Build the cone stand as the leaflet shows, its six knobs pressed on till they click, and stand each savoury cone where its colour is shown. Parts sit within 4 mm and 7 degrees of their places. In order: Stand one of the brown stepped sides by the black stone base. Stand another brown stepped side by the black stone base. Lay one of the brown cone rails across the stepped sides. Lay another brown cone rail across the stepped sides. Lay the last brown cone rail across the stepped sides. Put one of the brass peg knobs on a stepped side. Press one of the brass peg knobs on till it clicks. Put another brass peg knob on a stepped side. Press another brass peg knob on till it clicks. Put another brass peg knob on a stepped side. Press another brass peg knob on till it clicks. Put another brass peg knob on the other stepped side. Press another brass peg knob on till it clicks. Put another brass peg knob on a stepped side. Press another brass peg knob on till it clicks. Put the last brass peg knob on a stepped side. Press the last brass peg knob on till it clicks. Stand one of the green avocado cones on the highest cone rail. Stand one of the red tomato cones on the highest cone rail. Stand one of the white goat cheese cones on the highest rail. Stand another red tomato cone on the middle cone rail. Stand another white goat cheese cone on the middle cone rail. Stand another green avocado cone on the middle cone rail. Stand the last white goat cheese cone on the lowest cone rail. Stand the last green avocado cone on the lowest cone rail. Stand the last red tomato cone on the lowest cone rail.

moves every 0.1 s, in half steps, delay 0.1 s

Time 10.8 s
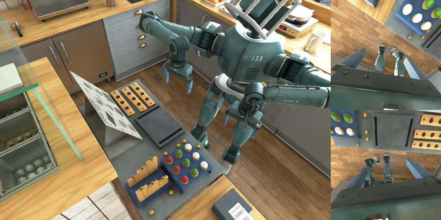C550 R510672426500600501422499562110e478629493 L571686373500600501421500562110e644621357

hold
B501501497
B503503488
B505506475
B508509462
B511512451
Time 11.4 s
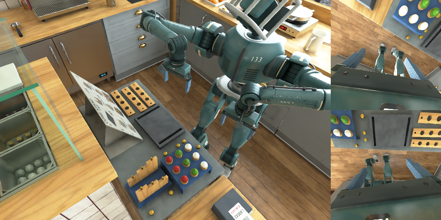C550 R508672429500600501425499566110e480629496 L566686373500600500425500566110e640621354

B514514442
B516516435
B517517429
B517518425
B518518423
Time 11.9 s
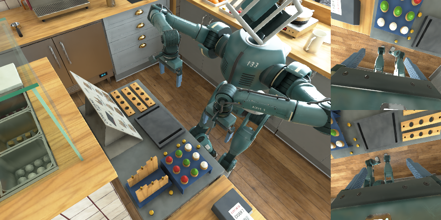C550 R502672441500600501443499582110e489629512 L545686373500600500442500582110e614621338

B518518424
B517518427
B516516431
B514515438
B512513447
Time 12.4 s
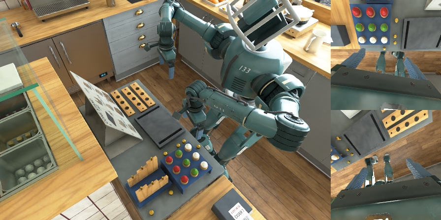C550 R498672457500600501467499594110e506629529 L521686380501600500467500594110e577621328

B510510457
B507507468
B504505481
B502502493
hold
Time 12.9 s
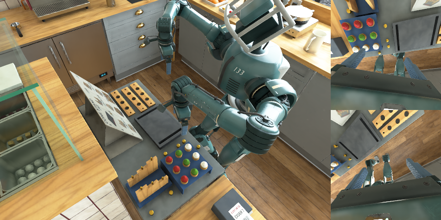C550 R498672465500600501479499598110e516629536 L511686385501600500479500598110e557621326

hold
hold
hold
R500502503 L497502497500500500460
R500508520 L485506484500496500460
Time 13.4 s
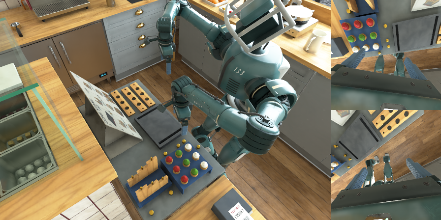C550 R498672465500600501479499598110e516629536 L511686385501600500479500598110e557621326

R500516544 L467514468500490500460
R500524569 L447522451500484500460
R498530585 L435526438500480500460
R499534592 L430528432500480500460e487520498
R501536593 L430530432499480501463e484518504
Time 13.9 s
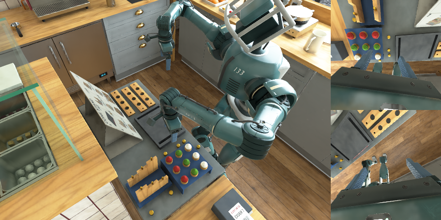C550 R498678481500600500479500598110e523636547 L498691373501600501467500594068e555626325

R501536593 L428530433499480501500e479522507
R501534593 L428530433500480500500e474526511
R499532589 L431528433499480501500e471524513
R499530583 L436526439499480501500e471526516
R500522564 L450520453499486501500e474520516
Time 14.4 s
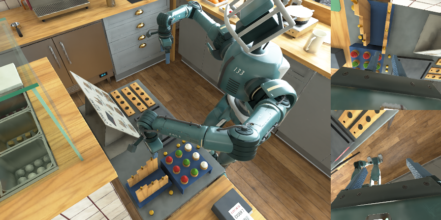C550 R498687506501600500479500598110e541648562 L479699355501600500449500586035e549632327

R500516544 L465514467499490501500
R499508523501500501500 L481506483
hold
hold
hold
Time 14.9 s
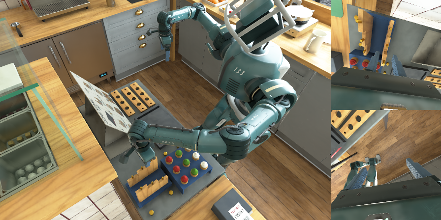C550 R498690514500600500479500598110e549652566 L473702349500600500444500583035e545636330

hold
L499518501
L497536500
L497554500
L497562500
L500560500
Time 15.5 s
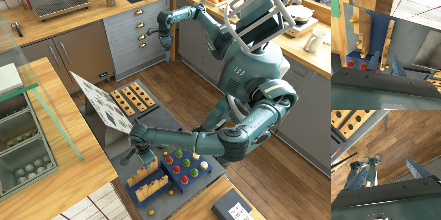C550 R498690514500600500479500598110e549652566 L473709349500600500444500583035e544639329

L500552500e494518503
L500540500
L500528500
hold
hold
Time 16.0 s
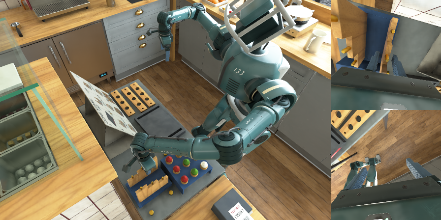C550 R498690514500600500479500598110e549652566 L473721349500600500444500583035e542644330

L499500501
hold
L500500500500500500464
hold
hold
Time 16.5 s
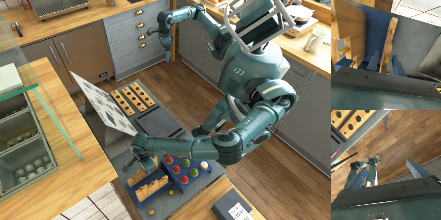C550 R498690514500600500479500598110e549652566 L472722349500600500444500583034e542645330

hold
hold
hold
L500496500
L500478500
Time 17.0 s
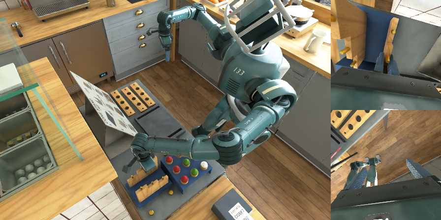C550 R498690514500600500479500598110e549652566 L472722349500600500444500583012e542645330

L500454500
L500430503501502501500
L501418507500506500500e510460502
L511424523500524500500e508460503
L520444544500542500500e507470502
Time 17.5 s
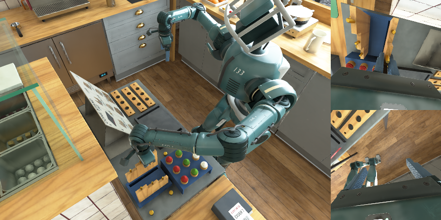C550 R498690513500600500479500598110e549652566 L473706350500600500448500585012e544639329

L527474560500556500500e506484500
L531494570500566500500e500492503
L532506577499574499500e493500507
L532508580500578500500e490498510
L533510581501578499500e488498514
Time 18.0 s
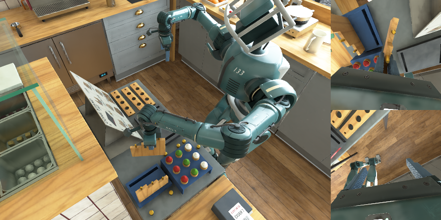C550 R498690514500600500479500598110e549652566 L481702368500600500505500600012e545634330

L532508583501578499500e484502518
L525508581500578500500e478504524
L518508580500578500500e472504532
L509508579501576499500e469508537
L502508581503576497500e466514543
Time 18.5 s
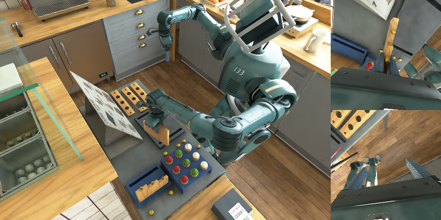C550 R498690514500600500479500598110e549652566 L488704390500600500571500570012e540634336

L492508579503578497500e463514551
L484508579504578499500
L475508579504578499500
L468508577503578497500
L463508577502578496500
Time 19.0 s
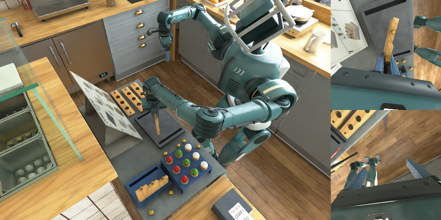C550 R498690513500600500479500598110e549652566 L484707412504600502600496505012e530639351

L460508577502578496500e469524595
L459508575502578496500e478518604
L460508574500576497500
L463508566500568497500
L469508554500558497500
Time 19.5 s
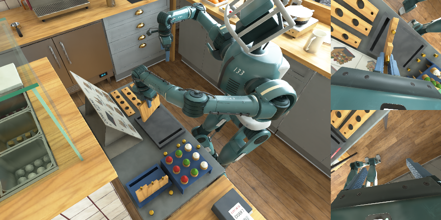C550 R498690514500600501479500598110e549652566 L473709432509600498578492438012e522647378

L478514538500540500500
L487522521499524501500
L493516507
L497506500500504500500
hold
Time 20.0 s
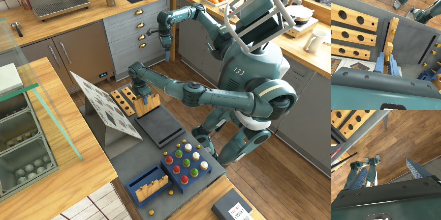C550 R498690514500600500479500598110e549652566 L469713439509599496558491419012e523653396

L500498500
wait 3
L499510499
L499520499
L499522499
L499518501
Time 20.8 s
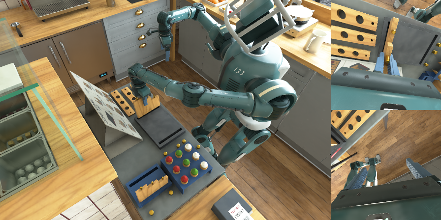C550 R498690514500600500479500598110e549652566 L469715439509599496558491419012e523654396

L497510503
L494502503
L493502501
L493500501
L497504503500500506500
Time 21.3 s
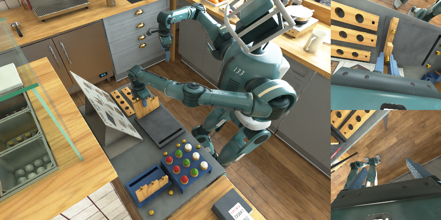C550 R498690514500600500479500598110e549652566 L468718439510599496558491419012e524656399

L501508501501500510500
L504510496507502513500
L507514493511500514500e489486425
L506520494510500510500e493494449
L503524497e496504482
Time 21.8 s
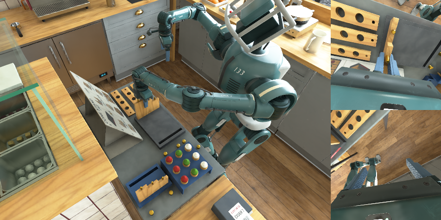C550 R498690513500600500479500598110e549652566 L469719439501600498559498419012e522654388

hold
L501504501
hold
hold
L501504501499500501524
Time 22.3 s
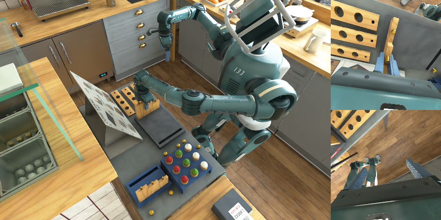C550 R498690513500600500479500598110e549652566 L469722439500600500559500419012e522654386

hold
hold
hold
L500500500500500500500
hold
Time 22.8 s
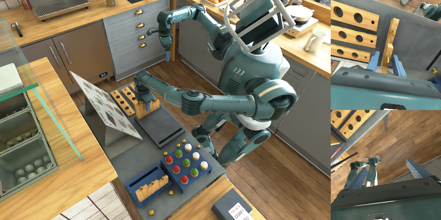C550 R498690514500600500479500598110e549652566 L470722439500600500559500419036e522655386

L500496500
L500474500
L501446499
L501420499
L500406494500494500500
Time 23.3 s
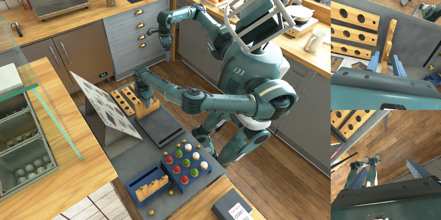C550 R498690514500600500479500598110e549652566 L470714439500600500559500419036e522652385

L502410473500478500500e506446475
L507430449500458500500
L510460430500442500500
L511486418501432499500
L511500413501426499500e515484420
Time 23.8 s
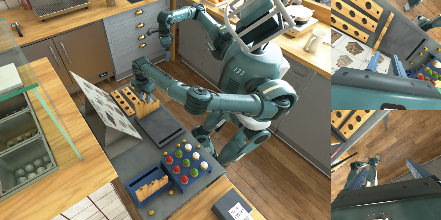C550 R498690514500600500479500598110e549652566 L471696427499600500583501444036e524640375

L512502408499424499500e520484423
L512502408499422499500e526484426
L512504408500422500500
L514502407500422500500
L514502407500422500500
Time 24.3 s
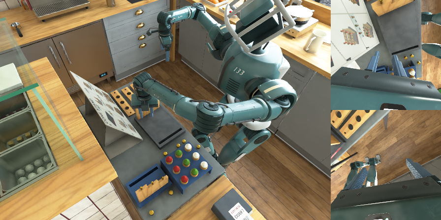C550 R498690514500600500479500598110e549652566 L474697402500600500599500513036e529636354

L511502407501422499500e535488441
L511504407501422499500
L512502408500422500500
L514502407499422499500
L512502408499422499500
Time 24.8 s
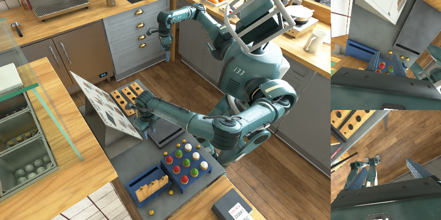C550 R498690514500600500479500598110e549652566 L478698377500600500565500576036e539634337

L512502408500422500500e538496459
L512502408500422500500e541494461
L514502407500422500500e538500464
L514504407500422500500e536500468
L512502408500424500500
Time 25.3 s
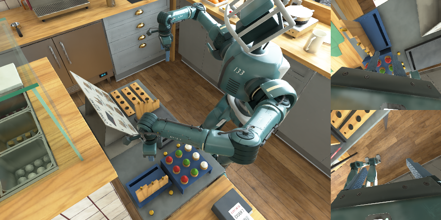C550 R498690514500600500479500598110e549652566 L481698351500600500496500600036e550634325

L511502418500432500500
L509504431500442500500
L507512452500458500500
L504520472499476499500
L502516487499490499500
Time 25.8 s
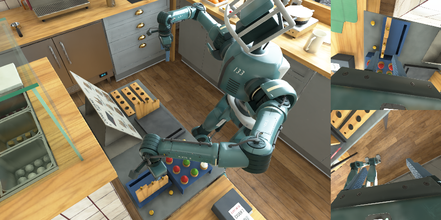C550 R498690514500600500479500598110e549652566 L483700333500600501446499584036e557636319

hold
hold
hold
hold
L501518501
L503536500
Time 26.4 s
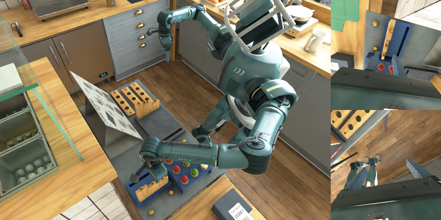C550 R498690514500600500479500598110e549652566 L483702332500600500444500583036e557637319

L503554500e499512499
L503562500
L501560501
L500552500
L499538499
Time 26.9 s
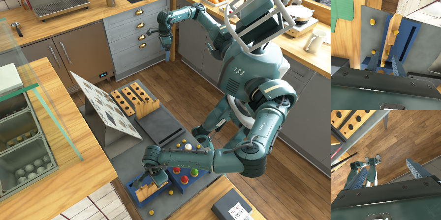C550 R498690514500600500479500598110e549652566 L484717333501600500444500583036e555641319

L500526500
L500514500
hold
hold
hold
R500500500500500500460 L500498500500500500464
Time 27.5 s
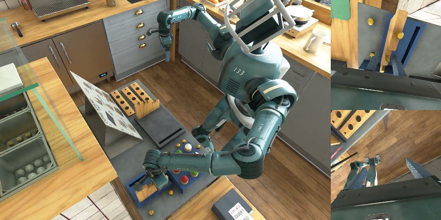C550 R498690514500600500479500598110e549652566 L484722333500600500444500583036e554644319

R500500500500500500460
R500500500500500500460 L500500500
R500500500500500500460
R500500500500500500463
hold
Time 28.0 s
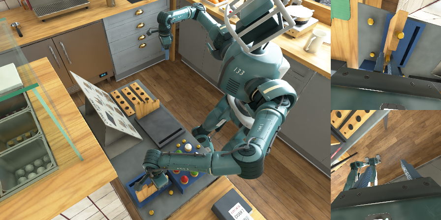C550 R498690514500600500479500598077e549652566 L484722333500600500444500583012e554644319

hold
hold
hold
hold
R493508496500508500500 L500490500
R479520484499518501500 L500470500
